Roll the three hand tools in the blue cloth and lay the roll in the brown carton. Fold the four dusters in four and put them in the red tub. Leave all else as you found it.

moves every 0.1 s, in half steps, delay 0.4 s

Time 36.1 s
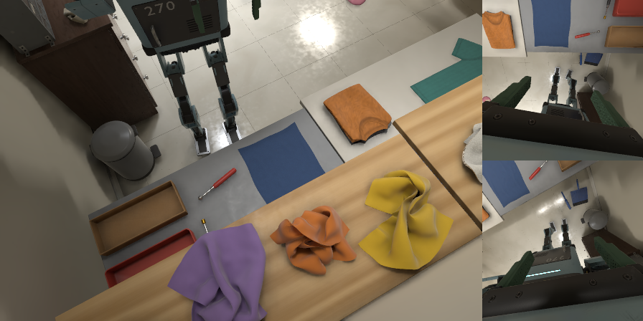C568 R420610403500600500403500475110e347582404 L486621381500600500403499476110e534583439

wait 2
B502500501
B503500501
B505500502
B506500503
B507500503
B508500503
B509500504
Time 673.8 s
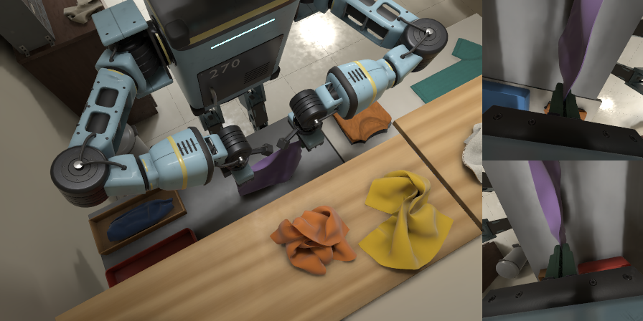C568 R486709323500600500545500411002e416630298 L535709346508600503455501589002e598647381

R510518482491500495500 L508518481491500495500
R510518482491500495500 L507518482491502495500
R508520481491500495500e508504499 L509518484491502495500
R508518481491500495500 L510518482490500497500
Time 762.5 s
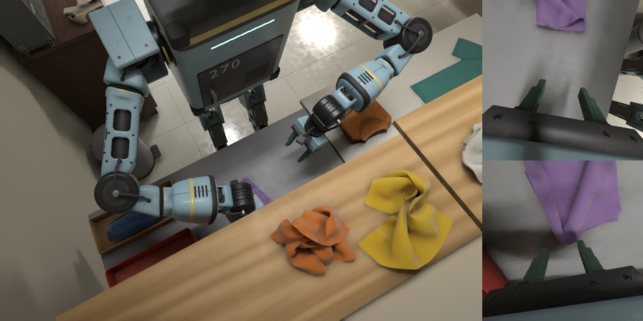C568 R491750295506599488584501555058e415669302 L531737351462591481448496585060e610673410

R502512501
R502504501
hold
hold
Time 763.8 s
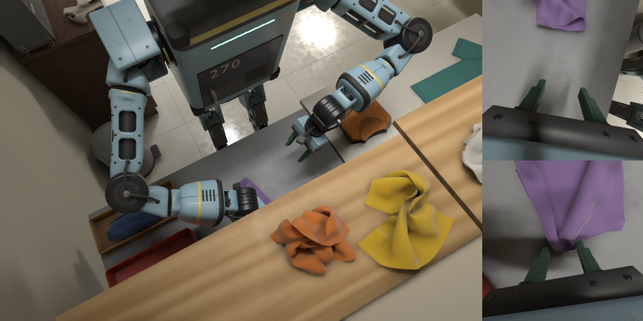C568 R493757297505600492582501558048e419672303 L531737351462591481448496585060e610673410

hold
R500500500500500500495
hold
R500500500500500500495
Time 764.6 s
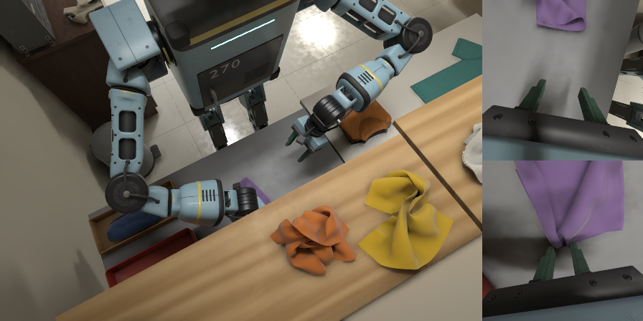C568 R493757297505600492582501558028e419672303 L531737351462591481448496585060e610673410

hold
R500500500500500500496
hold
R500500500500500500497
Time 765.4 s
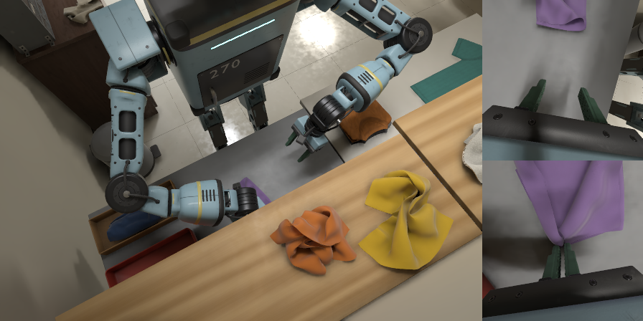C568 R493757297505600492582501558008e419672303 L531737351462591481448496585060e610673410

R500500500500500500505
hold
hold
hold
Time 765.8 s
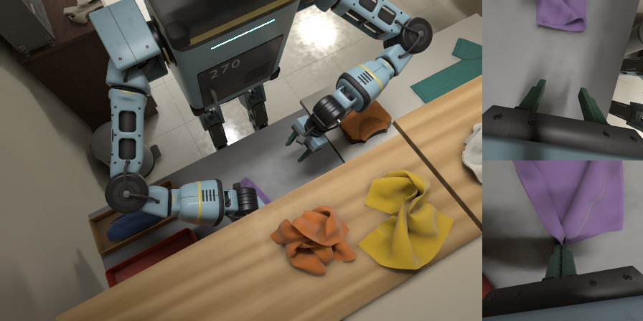C568 R493757297505600492582501558002e419672302 L531737351462591481448496585060e610673410

hold
R502480507495506496500
R504460514488512493500
R507454516486514491500
R507456519488516490500
R506458518489516491500
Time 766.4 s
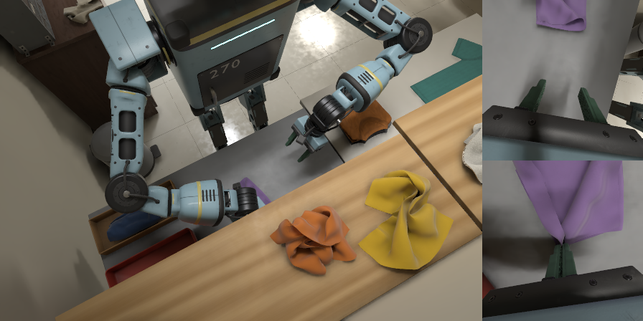C568 R493757297505600492582501558002e419672302 L531737351462591481448496585060e610673410

R505458519494518492500
R505460519498522493500e500488497
R505464522500526494500
R504466524501526493500
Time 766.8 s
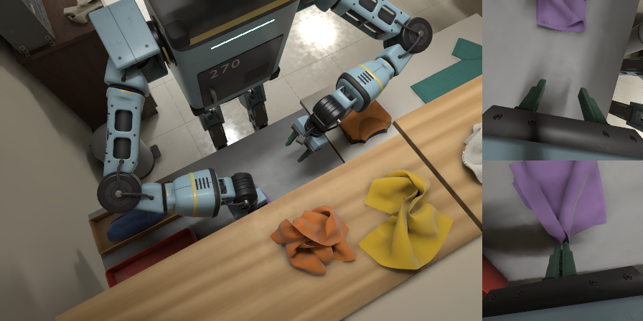C568 R494748300510598483587500549002e415670302 L531737351462591481448496585060e610673410

R504466524502526494500
R505464522502526494500
R506466524502526494500
R505468522502526491500
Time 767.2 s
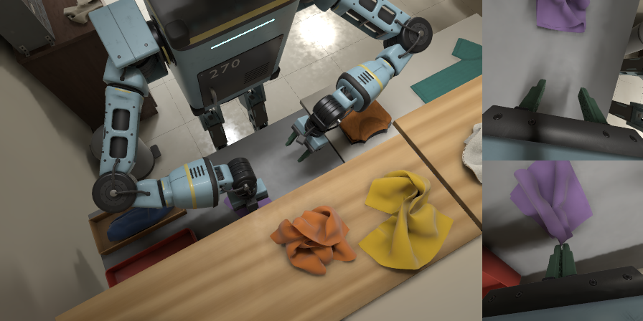C568 R495740304512597478593497536002e415668302 L531736351462591481448496585060e610672410

R502466523502526491500
R500464521502526494500
R502466520504526495500
R502466520505526497500
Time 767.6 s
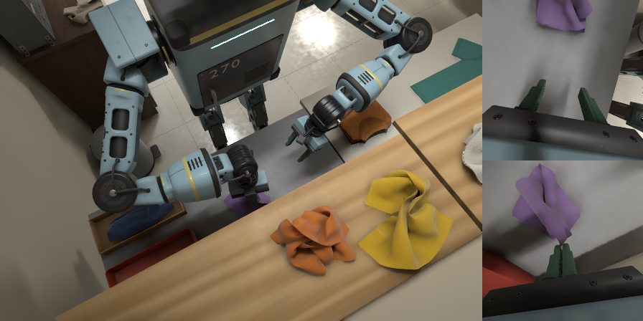C568 R496732309512596476598492517002e415667301 L531737351462591481448496585060e610672410

R502464520507524498500
R500464518508524499500
R499464520510526498500
R499464520508526496500
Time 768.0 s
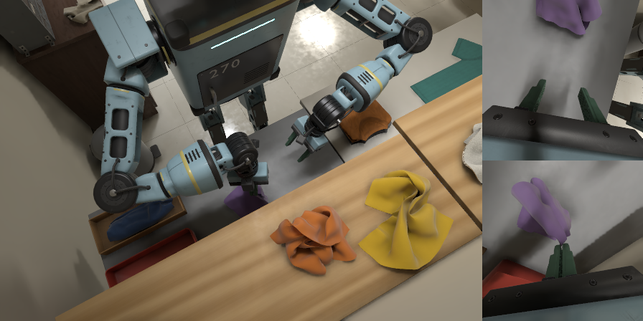C568 R496723314513596476599486494002e417667301 L531737351462591481448496585060e610672410

R499464517507526498500
R499464517508526499500
R500462516508526499500e515484494
R501462514507526498500e513472490
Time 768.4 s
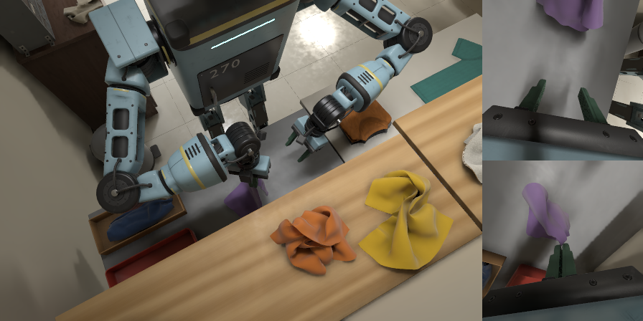C568 R496715319510597480595485474002e419666301 L531737351462591481448496585060e610672410

R501462514507526498500e512460489
R503460513510526498500e509454489
R502458510508526499500e509452489
R501460508507526501500e511462493
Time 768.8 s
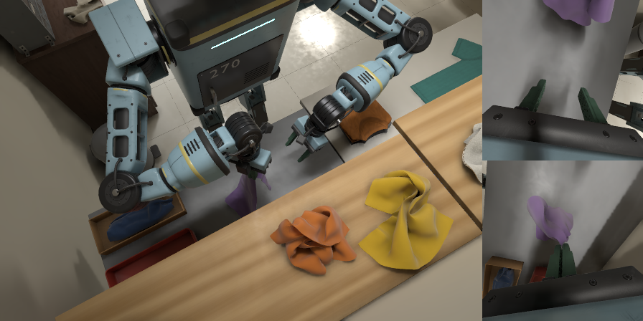C568 R496708322508598483589485457002e422664300 L531737351462591481448496585060e610672410

R502458510509526502500e511460493
R504454508509524502500e509452495
R502454507509524502500e508460496
R503452505509526502500e508468496
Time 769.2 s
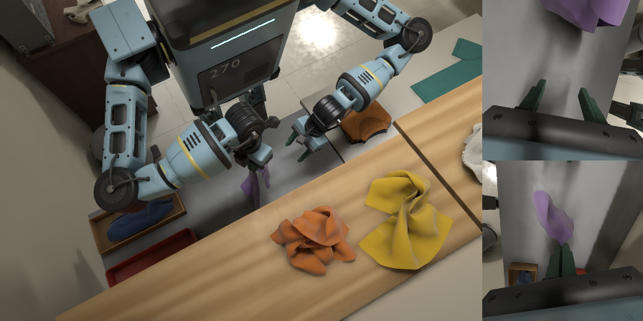C568 R496698325506599488577488438002e425655297 L531737351462591481448496585060e610672410

R502454507509526502500e507464498
R503452505509526502500e503452500
R502454504507524501500e502456501
R500474503504514501500
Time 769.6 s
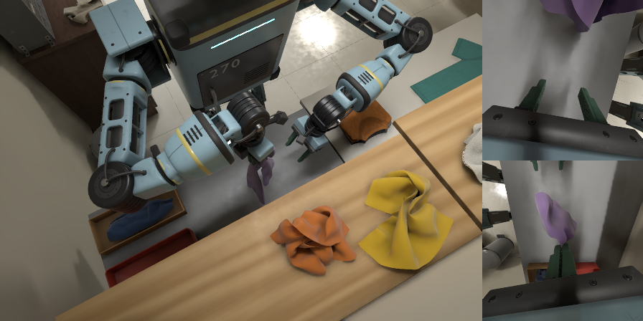C568 R497689327503600492566492425002e427645297 L531737351462591481448496585060e610672410

R502492501
hold
hold
hold
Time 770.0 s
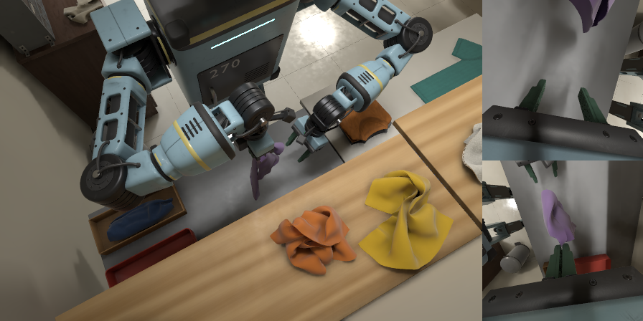C568 R497678328501600499548499412002e428636296 L531737351462591481448496585060e610672410

hold
hold
hold
hold
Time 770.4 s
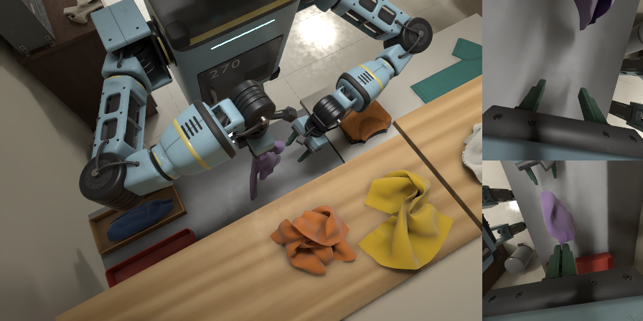C568 R498677329500600500546499411002e428636296 L531737351462591481448496585060e610673410

hold
hold
hold
hold
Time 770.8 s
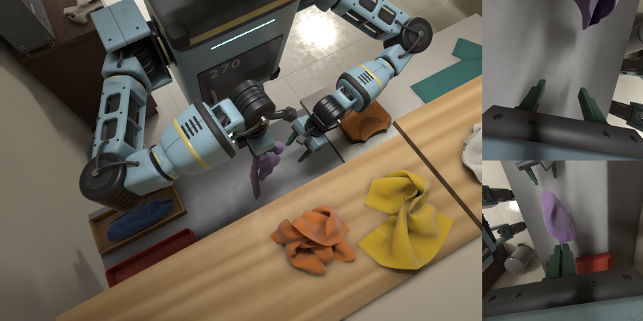C568 R498677329500600499546499411002e428636296 L531737351462591481448496585060e610673410

hold
hold
hold
hold
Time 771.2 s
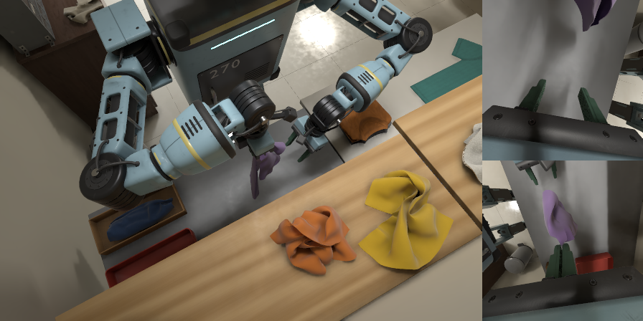C568 R497677329500600499546499411002e428636296 L531737351462591481448496585060e610673410

hold
hold
hold
hold
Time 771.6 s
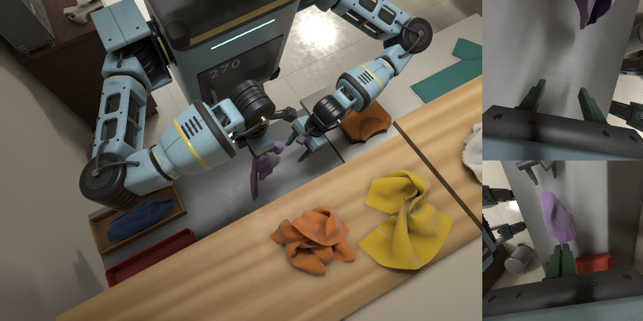C568 R497677329500600499546499411002e428636296 L531737351462591481448496585060e610673410

hold
hold
hold
hold
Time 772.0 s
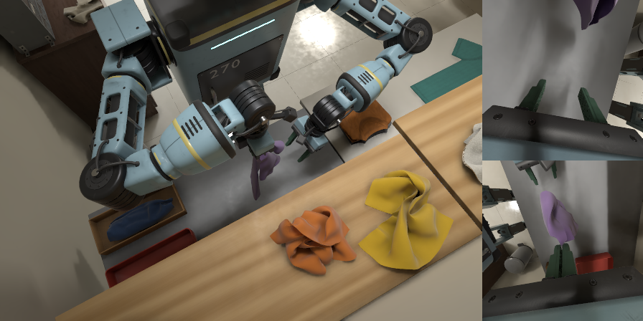C568 R497677329500600499546499411002e428636296 L531737351462591481448496585060e610673410

hold
hold
hold
hold
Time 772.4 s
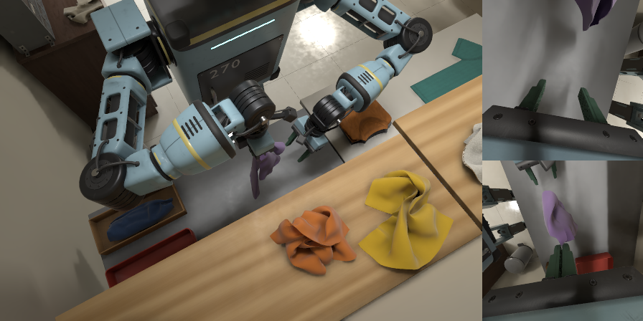C568 R497677329500600499546499411002e428636296 L531737351462591481448496585060e610673410

hold
hold
hold
hold
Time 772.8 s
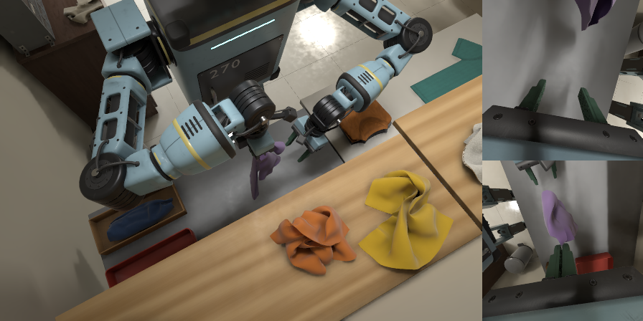C568 R497677329500600499546499411002e428636296 L531737351462591481448496585060e610673410

L505482494491500511500
L509462489483498520500
R500498500500502500500 L511456491484498523500
L506458490482500524500
L503458490482500524500
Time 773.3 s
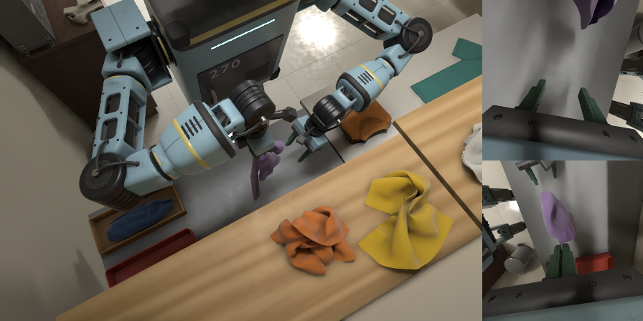C568 R497677329500600500546499411002e428636296 L531736351461590481448496585060e610673410

L501458493482498524500
L497458495482498524500
L494458495482500524500
L493458496485500524500
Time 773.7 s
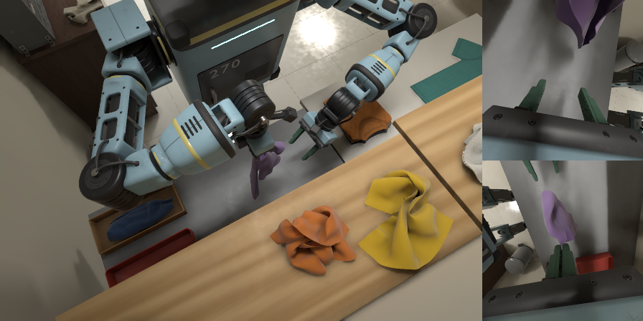C568 R497676329500600500545499411002e428636296 L533727349447579469448498585060e614670420

L490458497485500524500
L488460495484500526500
L487460497485500527500
L486460498484500526500
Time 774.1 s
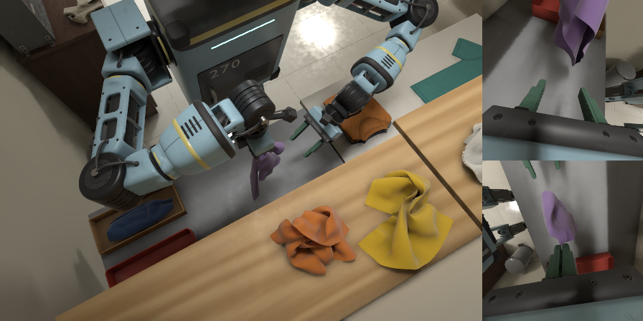C568 R497676329500600500545499411002e428636296 L532718348435565460447500585060e616668428

L483464499485500524500
L490478499490500515500
hold
hold
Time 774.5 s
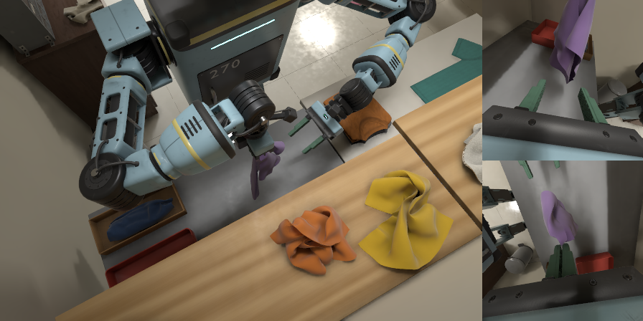C568 R497676329500600500545499411002e428636296 L530708347424544453447499585060e616669434

hold
R501500498500512500500 L497500500500498500500
R501500498500524500500 L499498502499496502500
R501498498500530500500 L499498502
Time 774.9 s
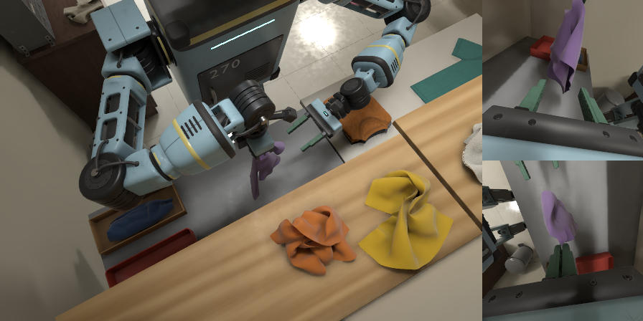C568 R497676329500600500545499411002e428636296 L528704347420534450447500585060e615672437

R503498497501530498500 L497498503499496502500
R501498496501528498500 L497498503497496503500
R501498496500528500500 L499498502499496504500
R503498497500530500500 L499500502500496503500
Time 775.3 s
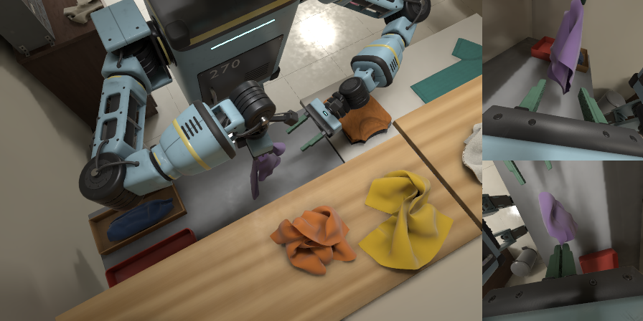C568 R498676328500600499535499406002e428636296 L528704347421533449446500584060e615672437

R501498498500530500500 L499500502499496502500
R501498498500530500500 L497498500499496502500
R501498496500530500500 L496498502499496502500
R501498496500528500500 L497498503497498503500
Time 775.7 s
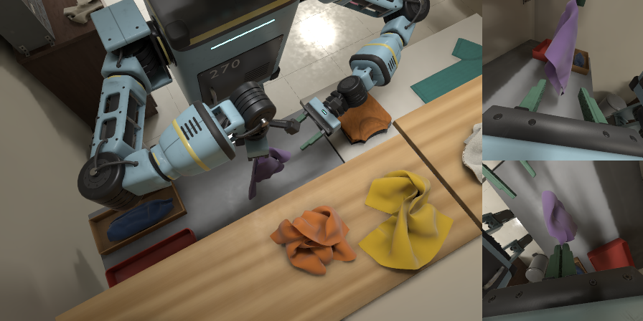C568 R498676327500600500513500401002e428635296 L527703347422531446443500582060e615672438

R503498497500528500500 L497498503497498503500
R503498497500530500500 L496500502499496502500
R501498498500530500500e497490500 L497498500499496502500
R500498497501528498500 L497498500499496502500
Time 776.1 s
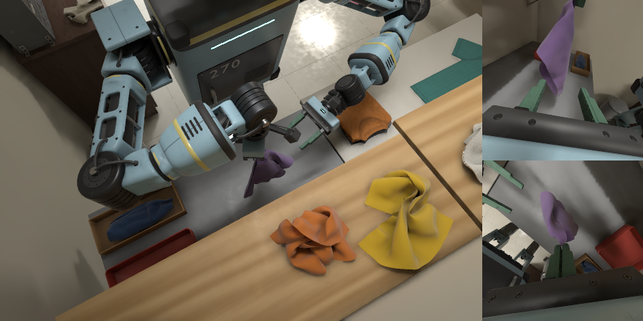C568 R498676327500600500490500401002e428634296 L527703348423530444441500581060e615672439

R501498496501528498500 L497500503499496502500
R503498497500530500500 L497498503497496503500e501494498
R503498497500530500500 L496498502e503494497
R503498497500528500500 L497498500499496502500
